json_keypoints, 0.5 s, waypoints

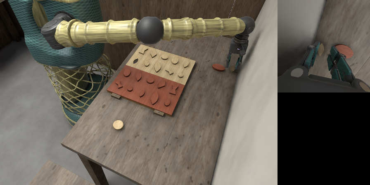R 996 15 54, 11 -3 -99, -99 8 -11, 36. Base. Camera 754 -955 852, -19 59 -78, 95 31 0
{"arm": {"points": [982.6, 19.1, 173.5, 1023.3, 12.8, 57.3, 967.8, 17.1, 51.2]}, "base": [0.0, 0.0, 0.000]}

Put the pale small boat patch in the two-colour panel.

{"arm": {"points": [993.0, 22.9, 166.2, 1035.4, 23.0, 50.5, 980.0, 18.1, 43.8]}}
